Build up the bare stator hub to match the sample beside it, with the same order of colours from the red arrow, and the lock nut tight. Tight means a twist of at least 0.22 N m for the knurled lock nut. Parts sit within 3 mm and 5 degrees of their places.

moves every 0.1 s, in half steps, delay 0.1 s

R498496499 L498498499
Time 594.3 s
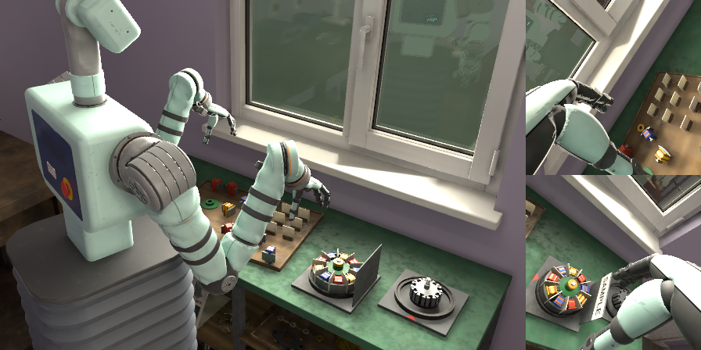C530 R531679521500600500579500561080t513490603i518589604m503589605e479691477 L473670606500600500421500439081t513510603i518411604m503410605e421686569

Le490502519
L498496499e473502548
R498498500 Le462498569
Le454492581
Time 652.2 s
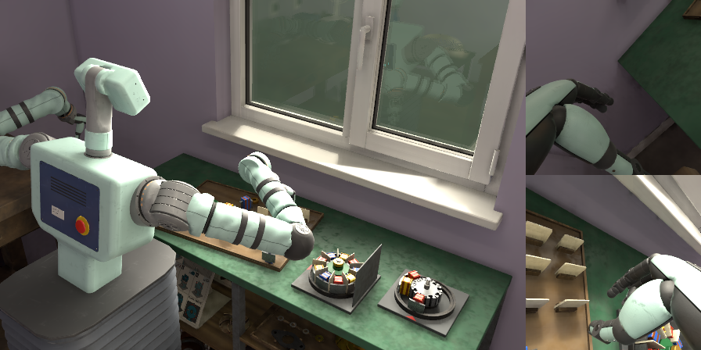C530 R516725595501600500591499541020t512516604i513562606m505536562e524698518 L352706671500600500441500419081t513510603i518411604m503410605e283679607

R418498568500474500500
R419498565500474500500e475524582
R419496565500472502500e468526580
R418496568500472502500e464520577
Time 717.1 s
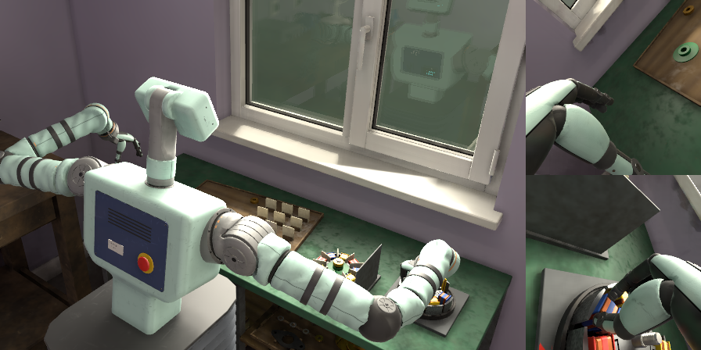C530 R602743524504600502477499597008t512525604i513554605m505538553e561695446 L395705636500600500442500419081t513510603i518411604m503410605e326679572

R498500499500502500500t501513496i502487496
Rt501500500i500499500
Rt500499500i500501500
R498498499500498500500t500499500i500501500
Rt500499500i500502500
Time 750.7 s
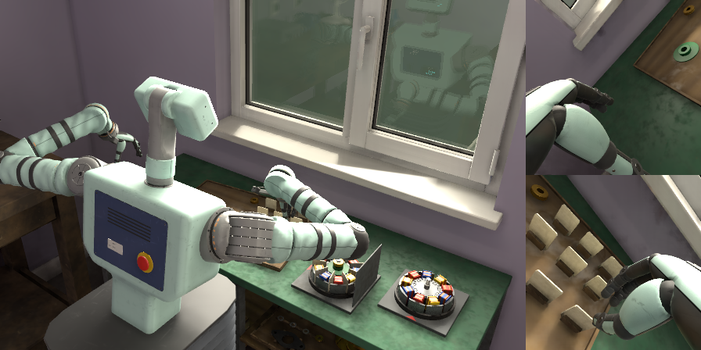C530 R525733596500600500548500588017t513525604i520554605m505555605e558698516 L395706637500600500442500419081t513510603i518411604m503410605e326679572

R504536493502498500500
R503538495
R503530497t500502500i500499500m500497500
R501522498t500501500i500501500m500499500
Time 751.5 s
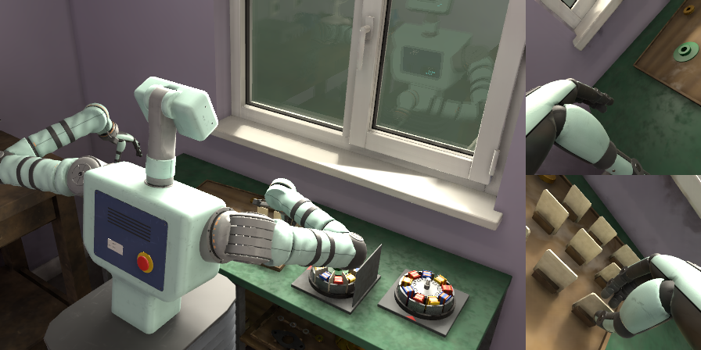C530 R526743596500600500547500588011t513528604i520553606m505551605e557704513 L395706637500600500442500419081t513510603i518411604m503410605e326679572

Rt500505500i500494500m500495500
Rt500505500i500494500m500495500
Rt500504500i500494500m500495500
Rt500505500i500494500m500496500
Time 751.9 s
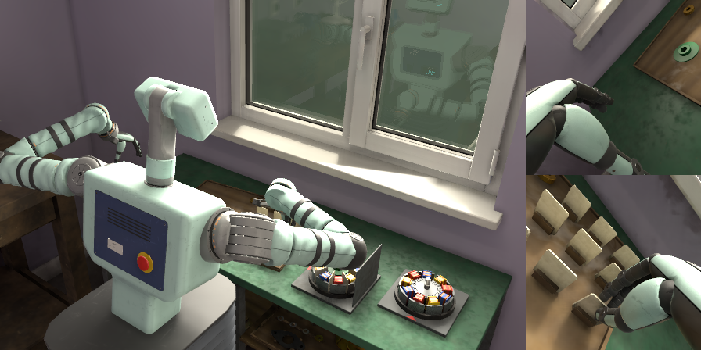C530 R526743596500600500547500588002t513532605i520547606m505545606e557704513 L395706637500600500442500419081t513510603i518411604m503410605e326679572

R499498496t500505498i499497499m500498499
R499496496t501511496i499496498m499496497
R500484498t502516493i498494497m499494496
R500464498
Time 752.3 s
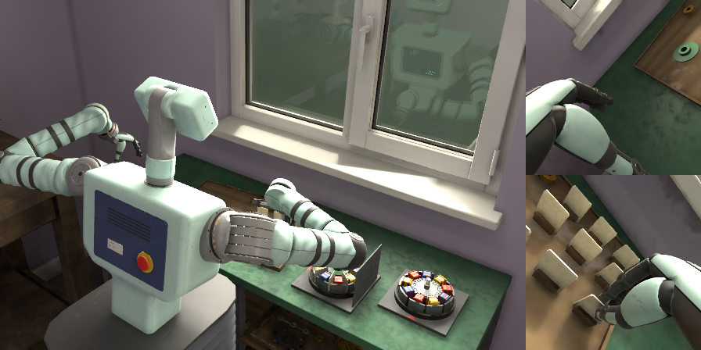C530 R526743596500600500547500588000t513533605i520545606m505545605e557703513 L395706637500600500442500419081t513510603i518411604m503410605e326679572

R501444498t501515494i498492497m500492496
R503428495
R515422486
R531428476
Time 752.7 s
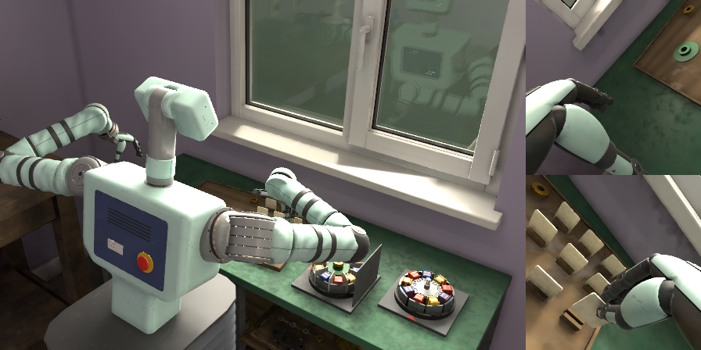C530 R526730595500600501547499588000t513534604i520545606m506544605e560696514 L395706637500600500442500419081t513510603i518411604m503410605e326679572

R550444461
R567462448
R578482441
R583494438
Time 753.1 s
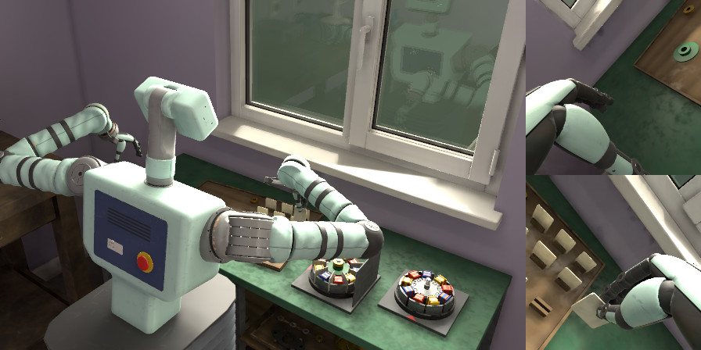C530 R538720587500600501547499588000t513534604i520545606m507544605e568689500 L395706637500600500442500419081t513510603i518411604m503410605e326679572

R587498435498498500500
R585494436
R583482438
R582468438e505468420
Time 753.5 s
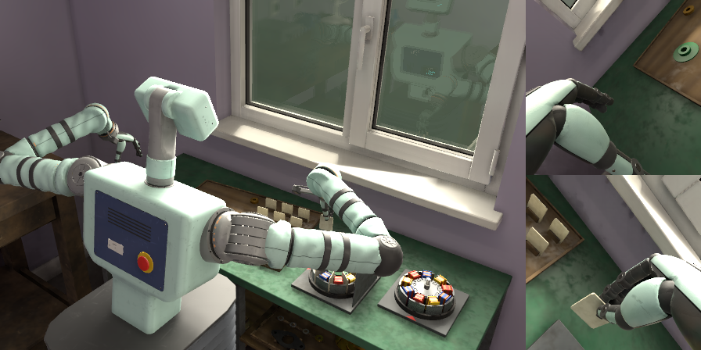C530 R557719573500600500546500589000t513534604i520545606m507544605e571684480 L395705636500600500442500419081t513510603i518411604m503410605e326679572

R578456441
R574452442
R576456442
R580464441
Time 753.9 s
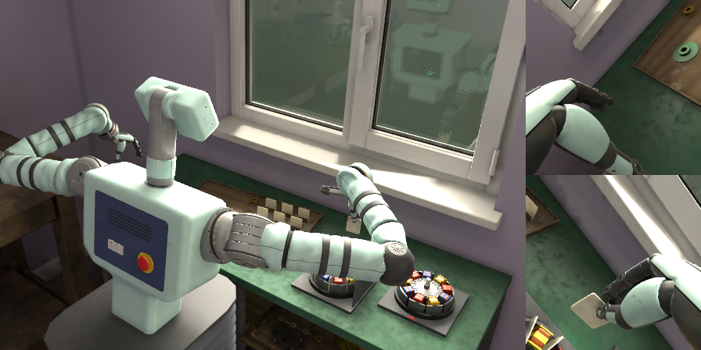C530 R574710560500600500546500589000t513534604i520545606m507544605e571674464 L395705636500600500442500419081t513510603i518411604m503410605e326679572

R583478438
R585492436
R585504436
R583514436
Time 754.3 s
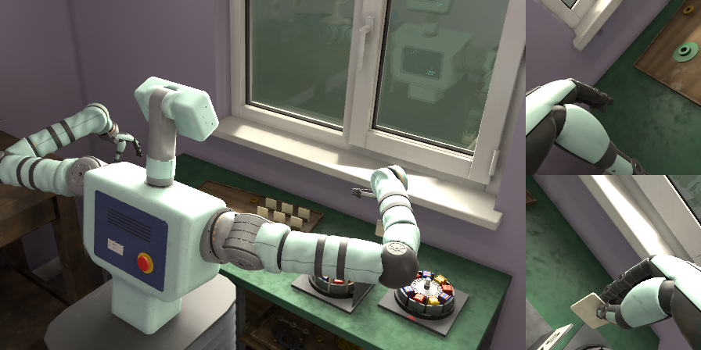C530 R593707547499600500546500589000t513534604i520545606m507544605e567667453 L395705636500600500442500419081t513510603i518411604m503410605e326679572

R578528439
R575542444
R575548444
R573546445500498498500
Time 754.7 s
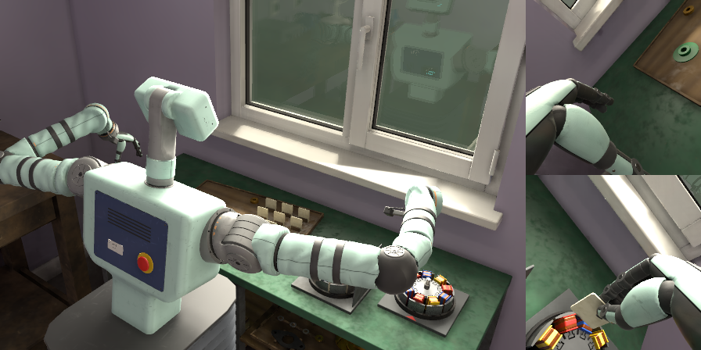C530 R610714534499600500546500589000t513534604i520545606m507544605e566668449 L395705636500600500442500419081t513510603i518411604m503410605e326679572

R567532446t502514495m498491496
R562518452
R548518461
R534526473
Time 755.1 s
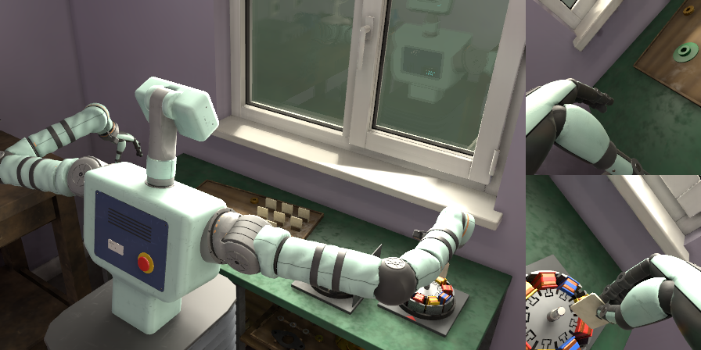C530 R625721524499600501545500589000t513534604i520544606m506544605e566675450 L395705636500600500442500419081t513510603i518411604m503410605e326679572

R517532485
R505532495
R500520498
R498504499
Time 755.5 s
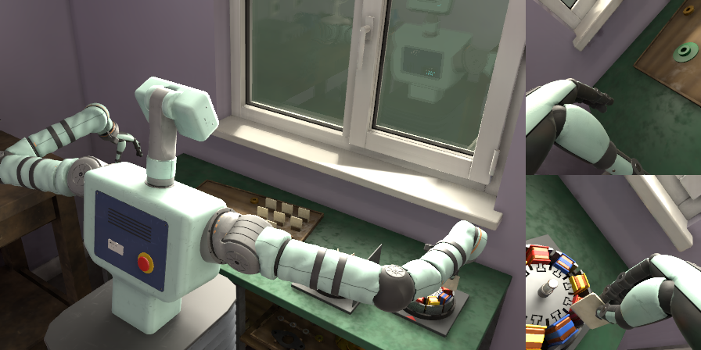C530 R629729521500600500545500589000t513533605i520544606m506544605e566679451 L395705636500600500442500419081t513510603i518411604m503410605e326679572

hold
hold
hold
Rt501515494i499494497
R498496500
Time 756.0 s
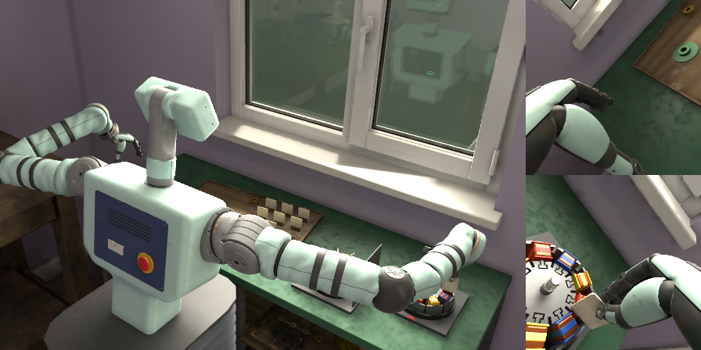C530 R629729521500600500545500589000t513533605i520544606m506544605e566679451 L395705636500600500442500419081t513510603i518411604m503410605e326679572

R496496501
hold
hold
hold
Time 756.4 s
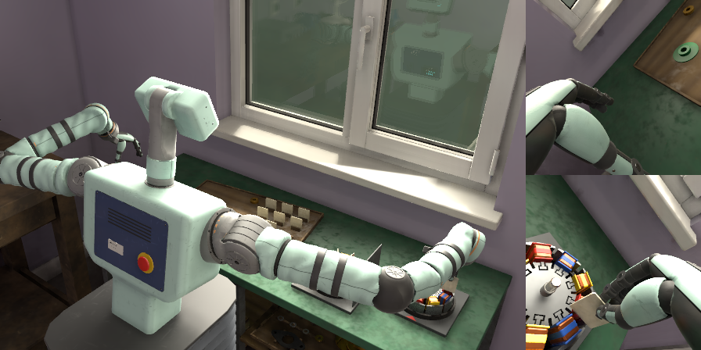C530 R629729521500600500545500589000t513534604i520545605m506544605e566679451 L395705636500600500442500419081t513510603i518411604m503410605e326679572

R500498498503496497500
R500500498506490492500
R498502499506488492500
R498506499
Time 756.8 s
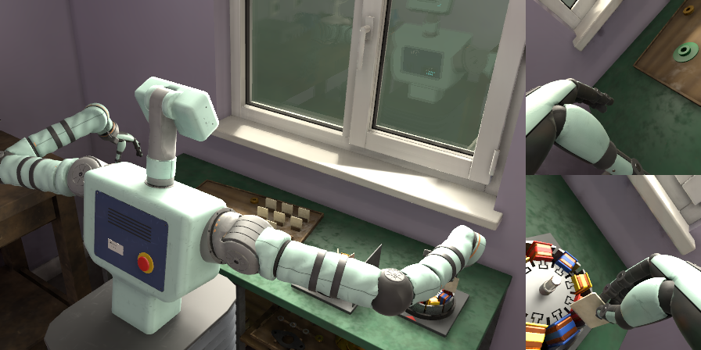C530 R629730521504600504540495592000t513534604i520545605m506544605e565681449 L395705636500600500442500419081t513510603i518411604m503410605e326679572

R498506499502498500500
R498506499
R500506498
R500506498
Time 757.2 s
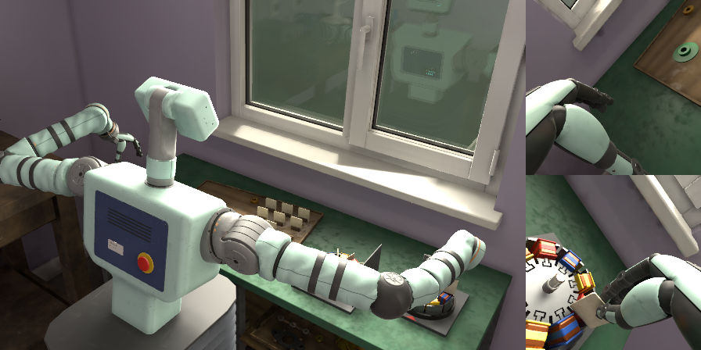C530 R629732521504600504539494592000t513534604i520545605m506544605e565683449 L395705636500600500442500419081t513510603i518411604m503410605e326679572

R498504499
R498502499
R498502499
R498502499
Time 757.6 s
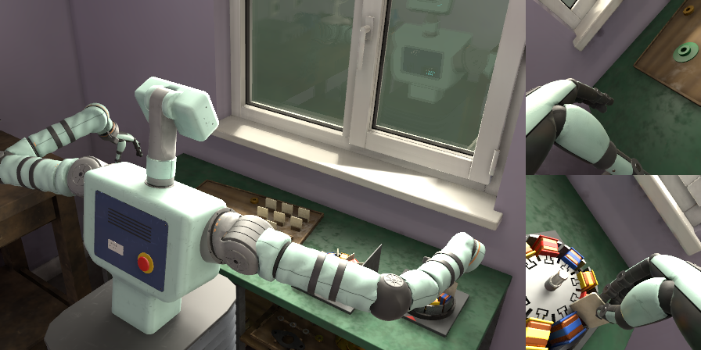C530 R629733521504600504539494592000t513534604i520545605m506544605e565683450 L395705636500600500442500419081t513510603i518411604m503410605e326679572

R500504498i499494498m498491494
R500506498
R498506499
R498508499i498494498m500493496
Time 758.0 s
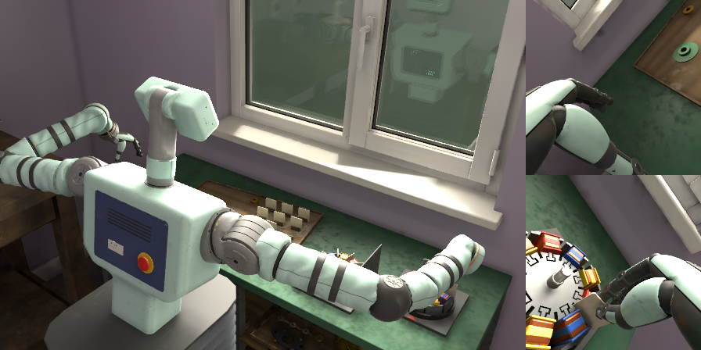C530 R629735521504600504539494592000t513534604i521545605m504543605e565684450 L395705636500600500442500419081t513510603i518411604m503410605e326679572

R498508500
R498508500
R498508499
R498506499
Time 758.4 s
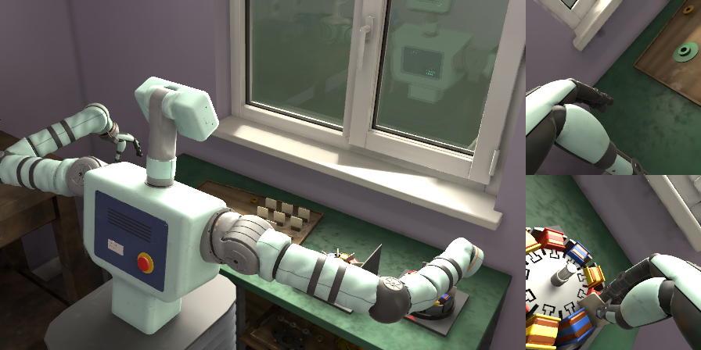C530 R629738521504600504539494592000t513534604i521545606m505544605e565686450 L395705636500600500442500419081t513510603i518411604m503410605e326679572

R498506499
R498508499
R500506498
hold
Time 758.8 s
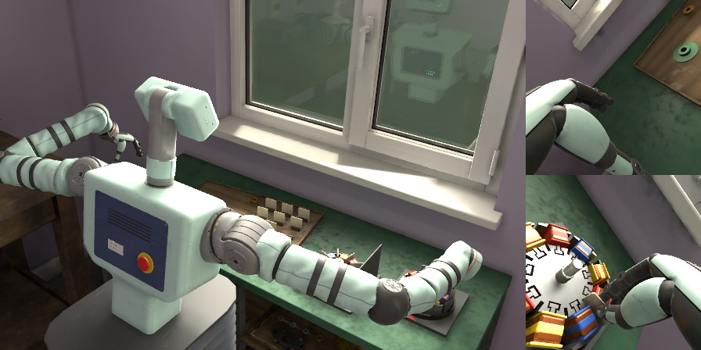C530 R629740521504600504539495592000t514534604i521545606m505544605e565687450 L395705636500600500442500419081t513510603i518411604m503410605e326679572

hold
Rt501511496i499495498m500494497
Rt500504499i500498499m500498499
Rt500499500i500501500m500501500
Rt500499500i500501500
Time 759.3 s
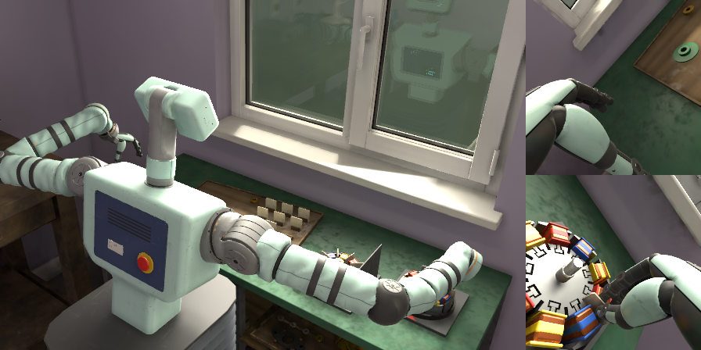C530 R629740521504600504539494592000t513533605i521546606m505545605e565687450 L395705636500600500442500419081t513510603i518411604m503410605e326679572

Rt500498500i500502500m500501500
Rt500497500i500502500m500502500
R497498497t500495500i500505500m500505500
R497494497t500494500i499504500
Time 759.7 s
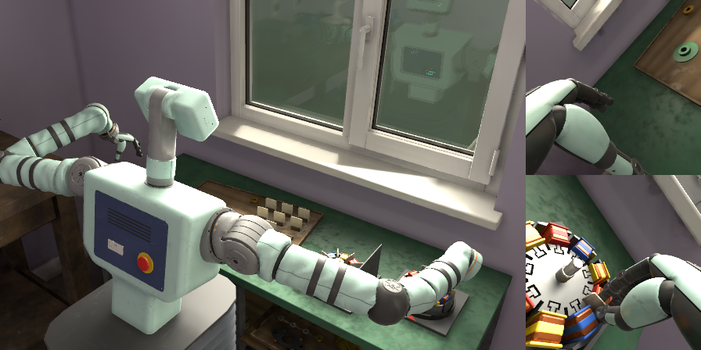C530 R629740521504600504539495592003t513532604i521548606m505547605e565687450 L395705636500600500442500419081t513510603i518411604m503410605e326679572

R498478499t499494500
R498460499t499497500
R498446499t499500500
R493444504t500498500i500502500m500503500
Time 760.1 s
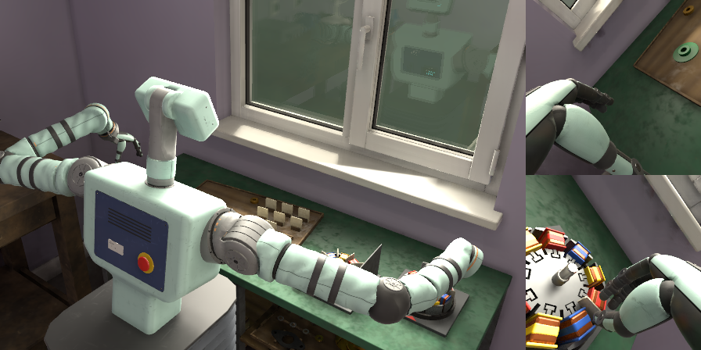C530 R628734521504600504539495592012t513526604i520551606m505551605e565683449 L395705636500600500442500419081t513510603i518411604m503410605e326679572

R478458520i500503500m500504500
R459474535500502500500
R441480552
R429478563
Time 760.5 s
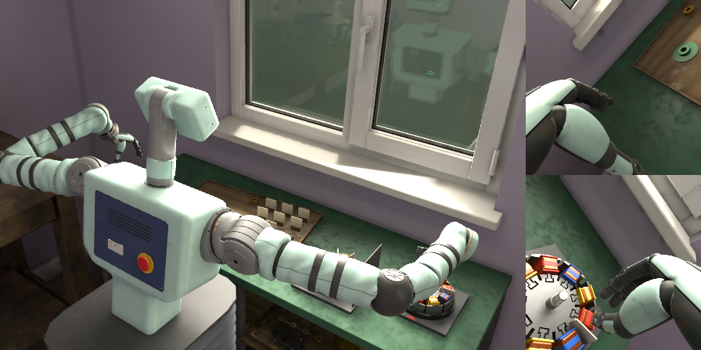C530 R622727527504600504540495592017t513524604i520554606m505554605e565677448 L395705636500600500442500419081t513510603i518411604m503410605e326679572

R428464565499502502500
R429452563
R429450561
R429456563500502502500
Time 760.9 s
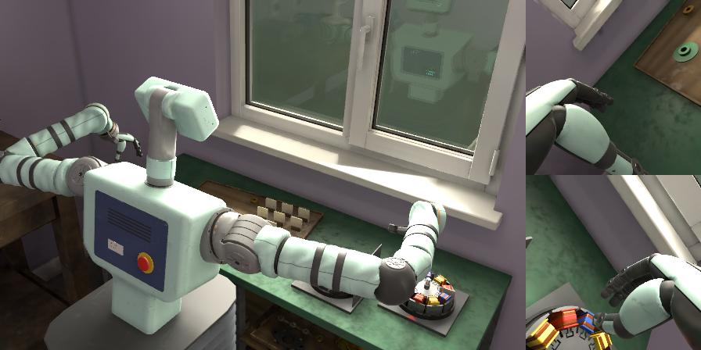C530 R607719541504600503541496591017t513524604i520554606m505555605e567672452 L395705636500600500442500419081t513510603i518411604m503410605e326679572

R428474565
R424490566500502502500
R422498569
R424502568500502502500
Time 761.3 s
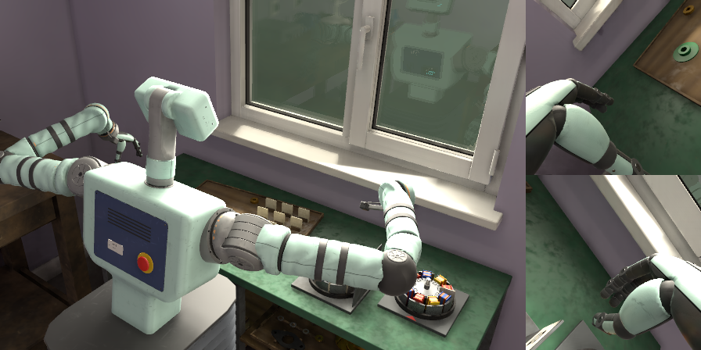C530 R590715556503600502543497590017t513524604i520554606m505555605e570677462 L395705636500600500442500419081t513510603i518411604m503410605e326679572

R428520565
R431538561500502502500
R433542560
R431538561500502500500
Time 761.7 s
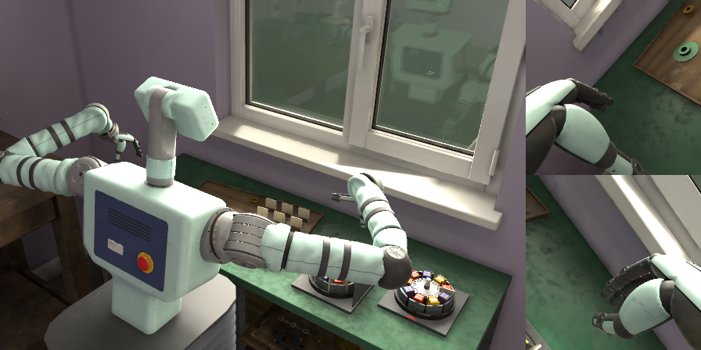C530 R575721570502600502544498590017t513524604i520554606m505555605e571686477 L395705637500600500442500419081t513510603i518411604m503410605e326679572

R427524563498502500500
R424506566
R422498569500502502500
R424496568
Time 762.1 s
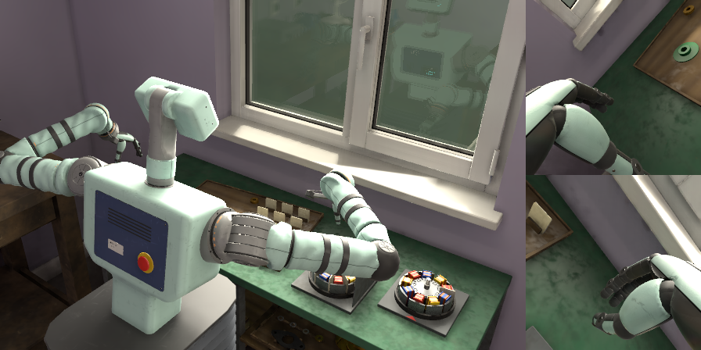C530 R559726585501600501545499589017t513524604i520554606m505555605e568693495 L395705637500600500442500419081t513510603i518411604m503410605e326679572

R424496566
R426498566500502500500
R433502560
R440506550500502502500
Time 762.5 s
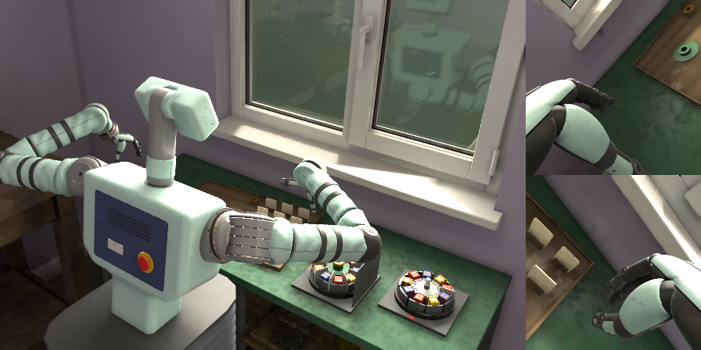C530 R542726601501600500547500588017t513524604i520554606m505555605e560695514 L395706637500600500442500419081t513510603i518411604m503410605e326679572

R454512538
R467520527
R481524515
R491526506
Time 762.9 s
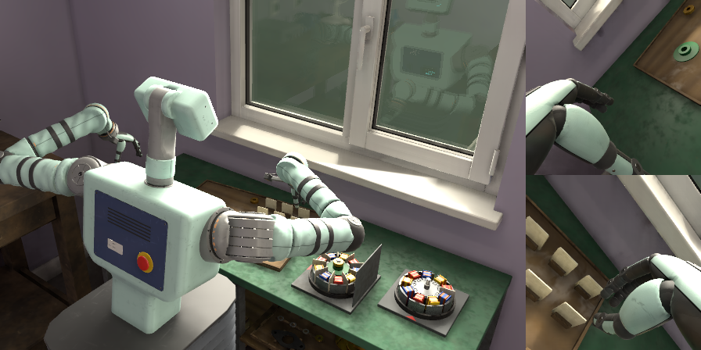C530 R533730609500600500548500588017t513524604i520554606m505555605e555697522 L395706637500600500442500419081t513510603i518411604m503410605e326679572

R498516500
hold
R501498496
hold
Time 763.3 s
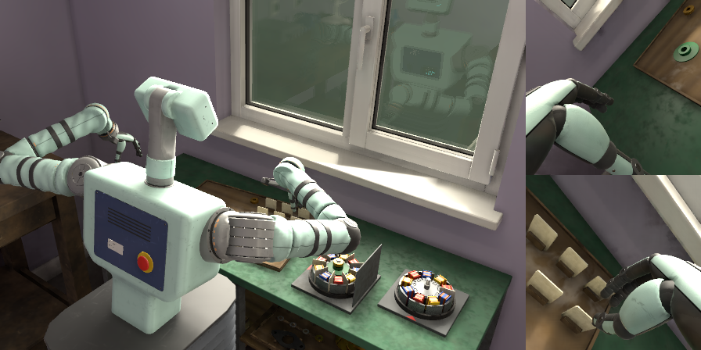C530 R532733610500600500548500588017t513524604i520554606m505555605e554699522 L395706637500600500442500419081t513510603i518411604m503410605e326679572

hold
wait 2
R503498495
hold
R501496498
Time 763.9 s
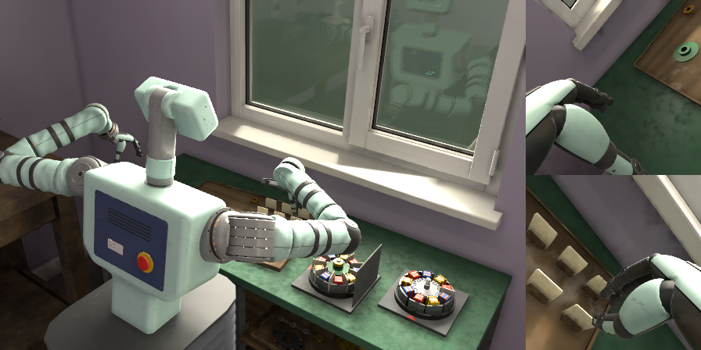C530 R532733609500600500548500588017t513524604i520554606m505555605e554699521 L395706637500600500442500419081t513510603i518411604m503410605e326679572

hold
hold
R501516496
R501536496
R501538496500500500500
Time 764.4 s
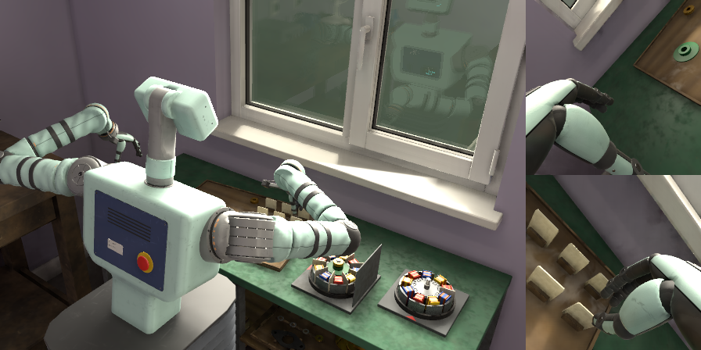C530 R533737609500600500547500588017t513524604i520554606m505555605e554701521 L395706637500600500442500419081t513510603i518411604m503410605e326679572

R499530496t500502500i500497500m500497500
R500520498t500504499i500497499m500498499
R500514498t500502500i500497500m500498500
Rt500504500i500494500m500495500
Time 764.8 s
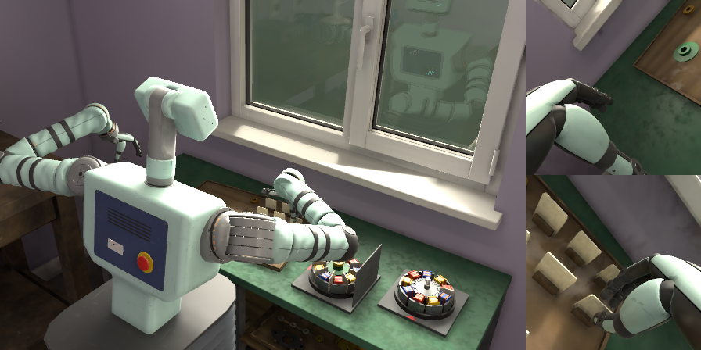C530 R532743609500600500547500588012t513527604i520552605m505553605e553704520 L395706637500600500442500419081t513510603i518411604m503410605e326679572

Ri500495500
Ri500494500m500495500
Rt500504501i500494500m500495500
Rt500504500i500495500m500495500
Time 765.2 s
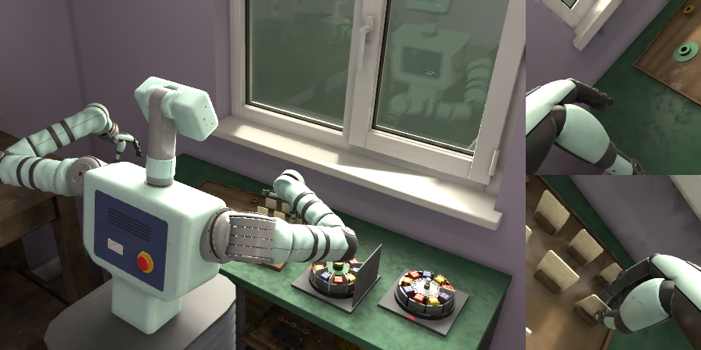C530 R532743609500600500547500588004t513530604i520546606m505547605e553704520 L395706637500600500442500419081t513510603i518411604m503410605e326679572

Rt500505500m500495500
Rt500502499i499496499m500499499
Rt500508497i498494498m500498498
R500496498t501513495i498492497m500495497
R499482496t502516494i497491497m500494497
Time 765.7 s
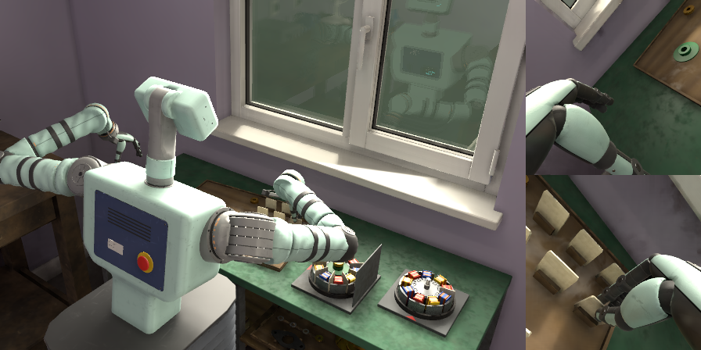C530 R533743609500600500548500588000t513532605i520544606m505544605e553704520 L395706637500600500442500419081t513510603i518411604m503410605e326679572

R501464496i497491496
R501444498m499494497
R501428496
R513422486498496500500
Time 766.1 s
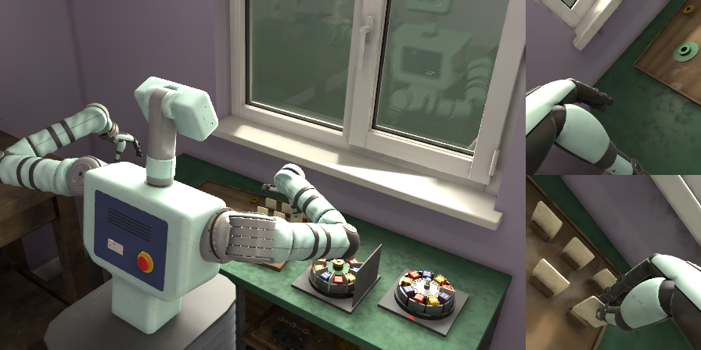C530 R533734609500600500547500588000t513533604i520543606m505544605e554699521 L395706637500600500442500419081t513510603i518411604m503410605e326679572

R529426474498494500500
R548444459500490500500
R565462447500486500500
R575480438500484500500
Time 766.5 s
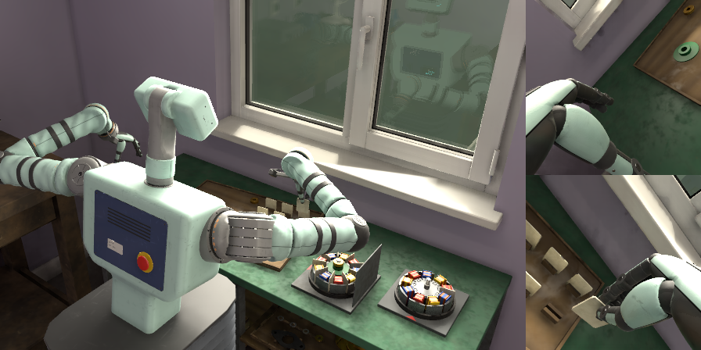C530 R540721603500600500542500591000t513533604i520543606m505544605e562693512 L395706637500600500442500419081t513510603i518411604m503410605e326679572

R579492435500484500500
R580498433500484500500
R580498433498482500500
R580492433498482500500
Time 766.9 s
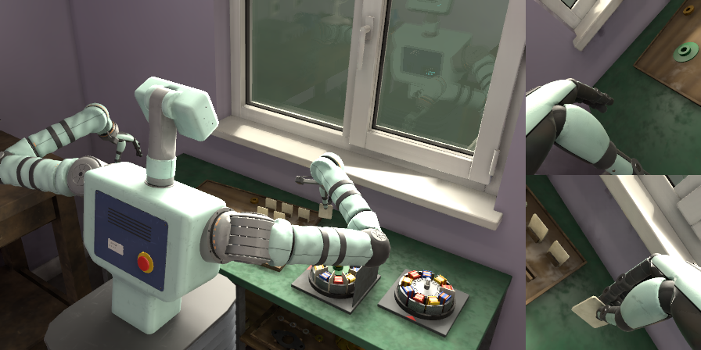C530 R558720589500600500530500595000t513533604i520543605m505544605e569691493 L395706637500600500442500419081t513510603i518411604m503410605e326679572

R580484433500484500500
R575470436500484500500
R571456439500484500500
R572452441498486500500
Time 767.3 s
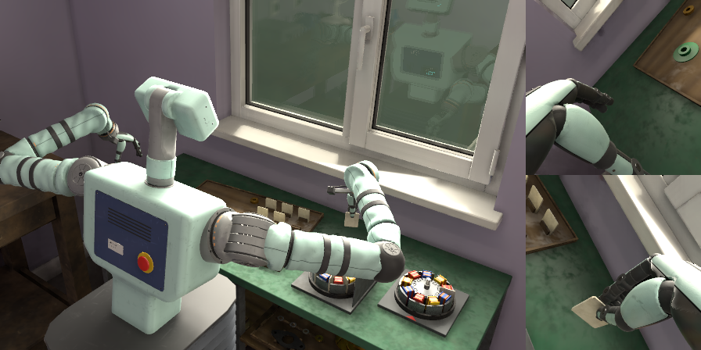C530 R575715575500600500517500598000t513533604i520543605m505544605e571685478 L395705636500600500442500419081t513510603i518411604m503410605e326679572

R574454440498486500500
R575468438500484500500
R577482436500482500500
R580494433500484500500e497502480
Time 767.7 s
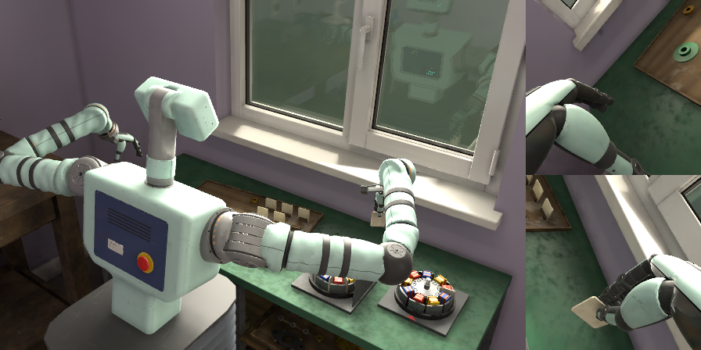C530 R591707562500600500506500600000t513533604i520543605m505544605e571680469 L395705636500600500442500419081t513510603i518411604m503410605e326679572

R580504433500484498500
R575522436498484499500
R571536439498484499500
R570544441498484499500
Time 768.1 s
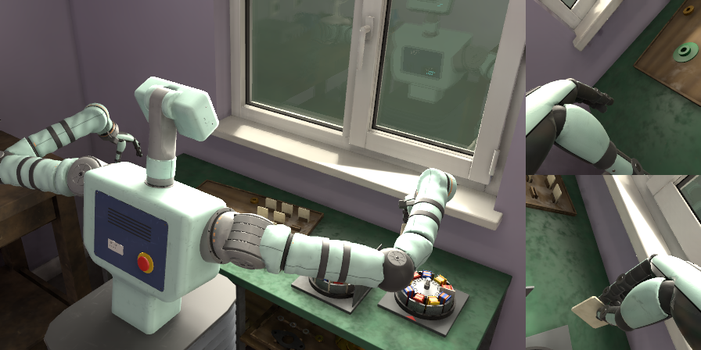C530 R609710548500600500493500600000t513533604i520543605m505544605e571682467 L395705636500600500442500419081t513510603i518411604m503410605e326679572

R570546441498486499500
R565540445500486498500
R558532451500488498500
R546528462498490499500
